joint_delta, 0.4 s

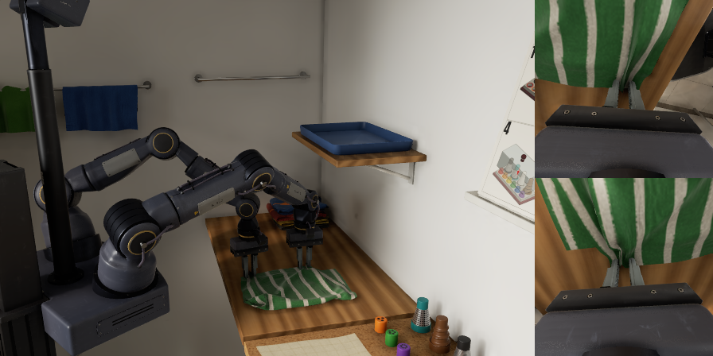R joints 9 70 7 51 -31 60 132, 643 -250 14, 0 0 -100, -84 55 0, 17. L joints -37 79 1 62 -21 53 -61, 477 -165 14, 0 0 -100, -92 39 0, 16. Torso joints 587. Base. Camera -508 -1202 729, 69 67 -27, 69 -72 -1

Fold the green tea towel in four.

R499497497516499489507492 L502510500482500509496492 B500500500
